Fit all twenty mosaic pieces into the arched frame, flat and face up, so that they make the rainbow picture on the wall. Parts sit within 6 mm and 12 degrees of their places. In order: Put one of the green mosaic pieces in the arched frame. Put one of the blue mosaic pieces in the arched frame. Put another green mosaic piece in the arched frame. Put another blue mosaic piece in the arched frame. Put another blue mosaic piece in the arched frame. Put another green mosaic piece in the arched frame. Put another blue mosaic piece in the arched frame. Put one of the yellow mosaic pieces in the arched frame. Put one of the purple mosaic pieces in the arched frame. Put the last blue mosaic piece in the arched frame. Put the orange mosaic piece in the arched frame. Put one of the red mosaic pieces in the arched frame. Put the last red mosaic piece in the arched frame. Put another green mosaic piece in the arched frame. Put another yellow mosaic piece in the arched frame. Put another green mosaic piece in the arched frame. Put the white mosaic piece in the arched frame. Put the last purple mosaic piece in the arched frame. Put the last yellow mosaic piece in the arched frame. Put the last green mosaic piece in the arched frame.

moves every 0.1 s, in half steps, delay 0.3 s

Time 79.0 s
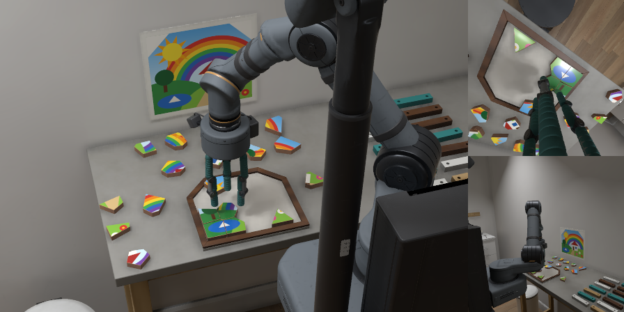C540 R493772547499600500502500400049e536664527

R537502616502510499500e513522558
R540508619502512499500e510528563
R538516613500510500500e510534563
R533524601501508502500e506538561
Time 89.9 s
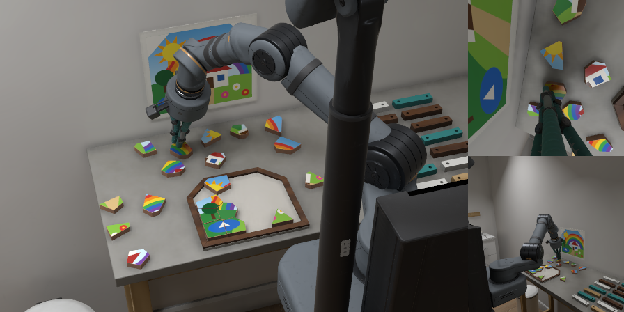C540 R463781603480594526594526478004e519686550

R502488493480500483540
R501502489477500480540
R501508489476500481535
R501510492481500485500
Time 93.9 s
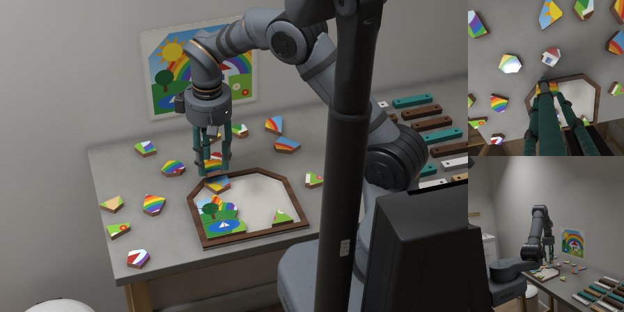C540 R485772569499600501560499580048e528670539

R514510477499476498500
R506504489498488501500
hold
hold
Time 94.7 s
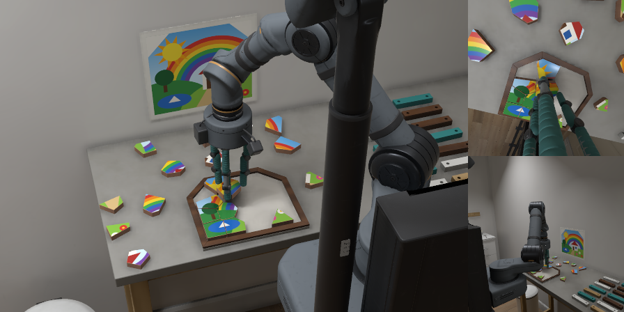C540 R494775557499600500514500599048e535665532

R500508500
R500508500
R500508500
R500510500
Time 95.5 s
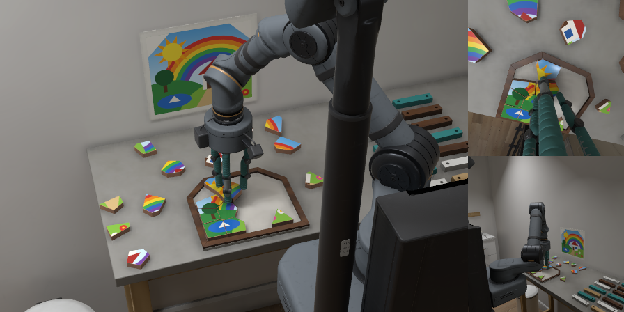C540 R494778557499600500514500599048e534666533

hold
hold
hold
hold
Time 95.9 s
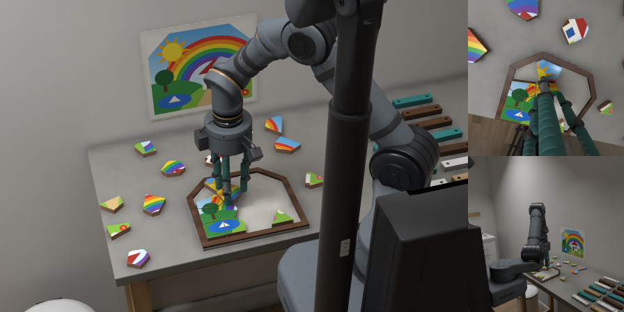C540 R494779557499600500514500599049e533667533

R498498501500500500510
R498500501500500500506
R500500500
hold
R500494500
R500484500
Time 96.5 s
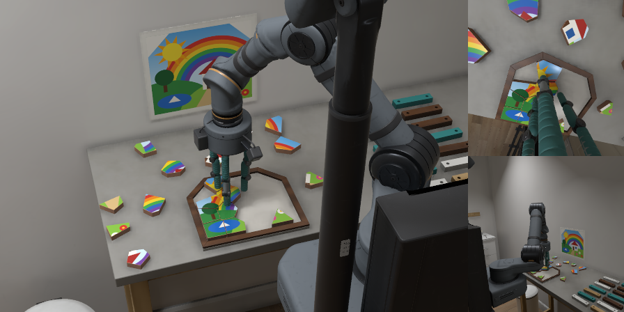C540 R493779557499600500514500599055e533667533

R505472506500504500506
R513464515500512500500
R526466536500526500500
R544480560500544500500
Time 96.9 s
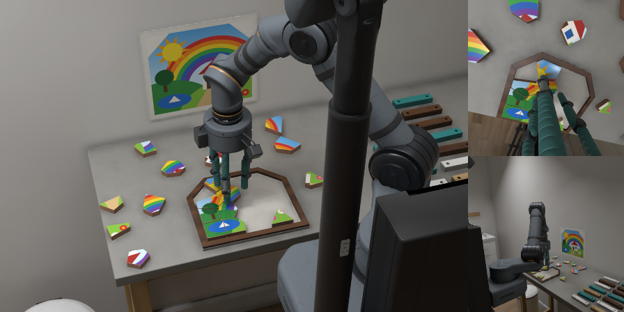C540 R494777557499600500515500599055e534666533

R560492581500560500500
R570498596499570498500
R574502603500574500500
R575508604502576499500
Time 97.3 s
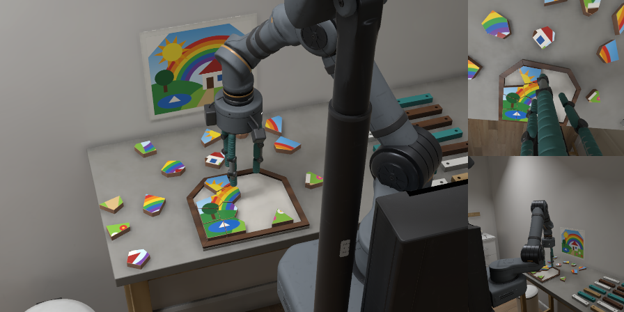C540 R501771567499600501539500592061e540664535

R574516597502574499500
R566526588502566499500
R550528570503550500500
R532524546503532500500
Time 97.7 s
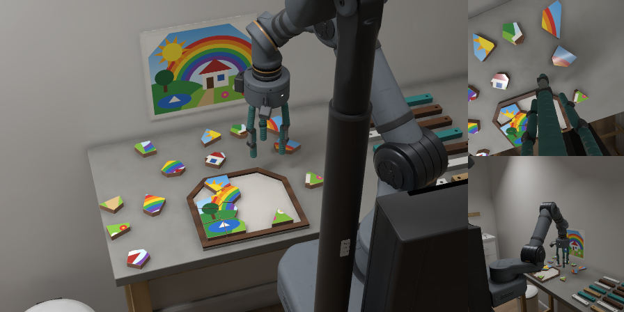C540 R517772588500600500582500557061e547667546

R515514524503516500500
R505506509503506500500
hold
hold
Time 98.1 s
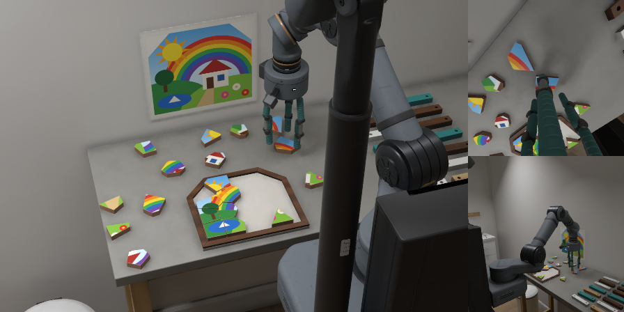C540 R527777602500600500596500527061e552673556

hold
hold
R497508500
R497516500
R497520500
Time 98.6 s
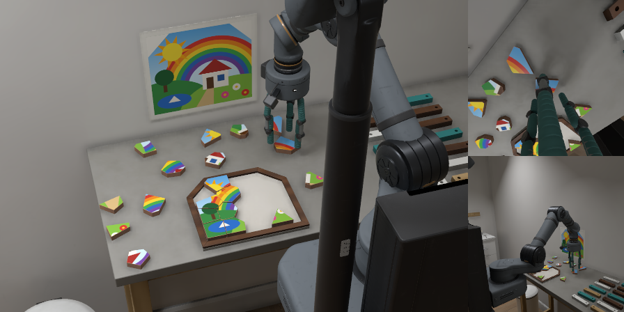C540 R528777602500600501597500525061e552673556

R498516501
R500512500e501512504
R500506500500500500460e504512502
R500502500500500500460e501506502
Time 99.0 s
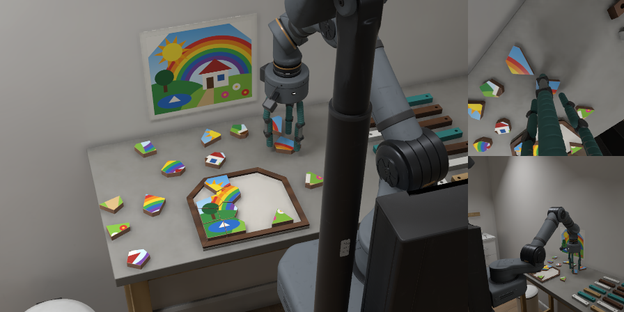C540 R527780602500600501597500526061e551674557

R500500500500500500460
R500500500500500500460
R500500500500500500460
R500500500500500500490
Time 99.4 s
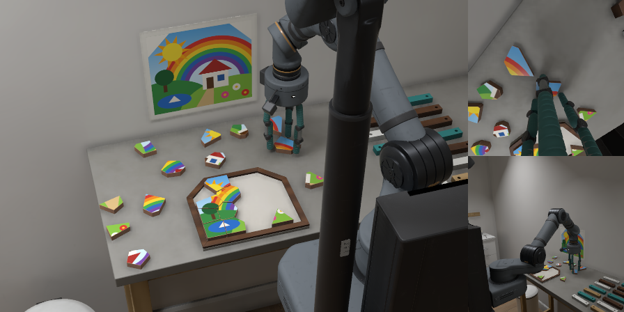C540 R527782602500600501597500526056e552676558

R500500500500500500490
R500500500500500500490
R500498500
R500486500
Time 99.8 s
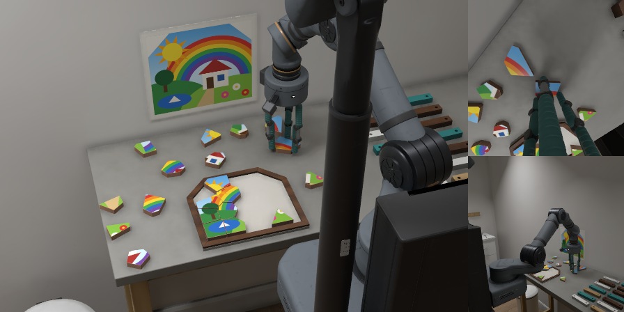C540 R527782602500600501597500526049e552676558

R500472500
R496460495500496500500
R489456488500490500500
R475466471500480500500
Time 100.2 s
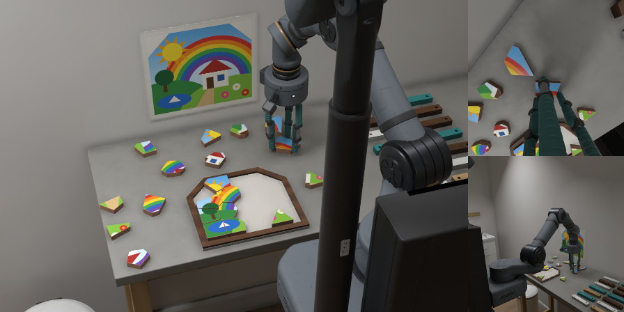C540 R527781602500600501597500526049e552676557

R462482453499466498500
R449494436499454498500
R440500425499446498500
R435502419498442501500
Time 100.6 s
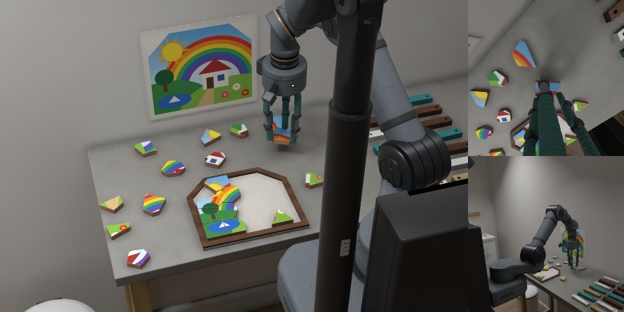C540 R525772599499600501594500533049e552671553

R435504419498442501500
R441510427497446500500
R449514438499454498500
R465514456500468500500
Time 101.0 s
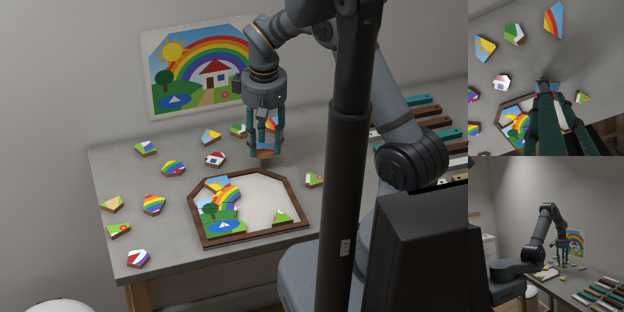C540 R512772584500600501575499567049e546667545

R479510473498480501500
R491504487
hold
R498500501500500500500
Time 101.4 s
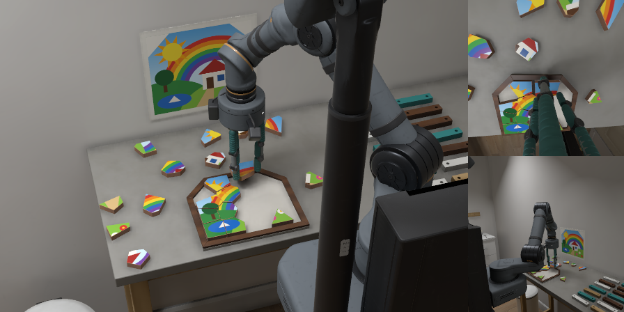C540 R501775571500600501548499588048e539667539

hold
R501500502
R504502502500508500500
R505504503501516502500
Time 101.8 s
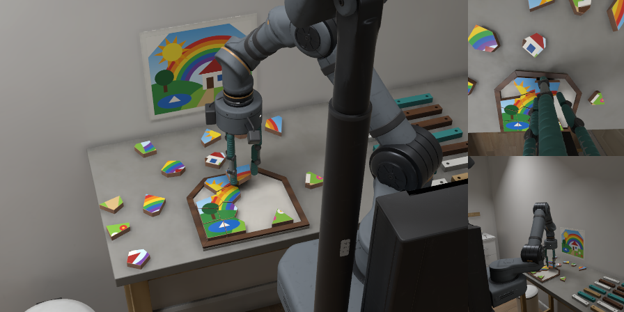C540 R499775569500600500544500590048e538667539

R504508502501512502500
R502508499500504500500
R500508500
R498508501
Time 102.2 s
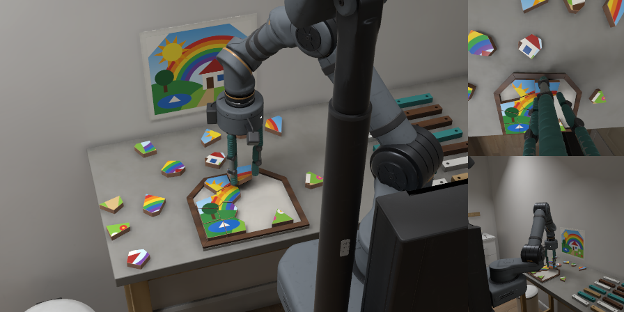C540 R500776569499600501549500587048e538667539

R500510500
R500510500500500500508
hold
R497500500
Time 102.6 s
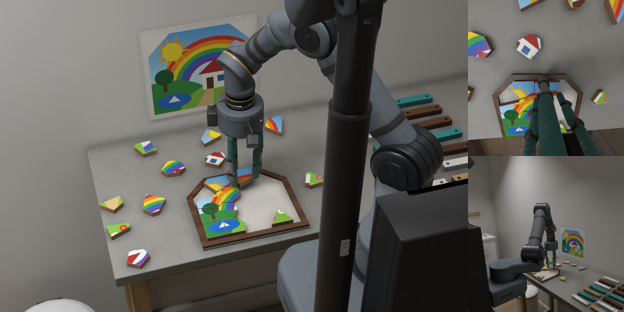C540 R500778569499600501551500586048e538668539

hold
R498500501
hold
hold
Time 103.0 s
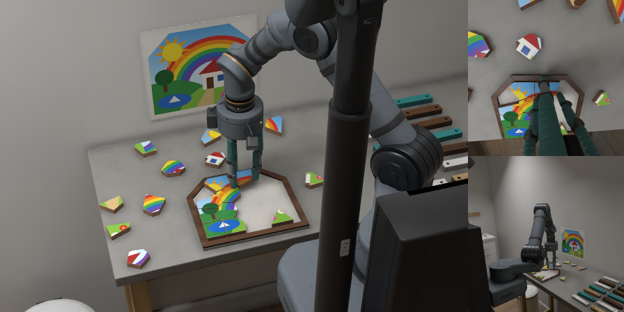C540 R500779569499600501551500586049e537668540

hold
hold
R500500500500498500510
R500500500500498500506
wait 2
R500494500
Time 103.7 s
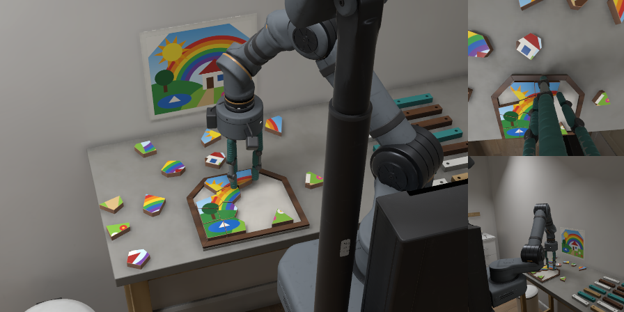C540 R500779569500600500550500586051e537669540

R500484500
R494474502500498500500
R481466506500492500500
R457470514500480500500
